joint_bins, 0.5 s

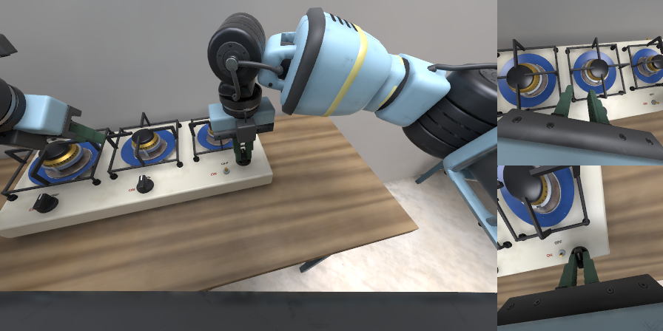R joints 121 10 -81 91 -87 100 68, 474 13 111, -1 -1 -100, 24 -97 0, 12. L joints 100 70 -48 132 -103 94 50, 465 314 171, 49 -4 -87, -10 -100 -1, 28. Torso joints 374. Base. Head 0 52. Camera 201 0 419, 62 0 -79, 0 -100 0

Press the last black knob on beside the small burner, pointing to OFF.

127 108 125 116 125 125 134 1 128 128 128 128 128 128 128 65 128 128 128 128 128 128
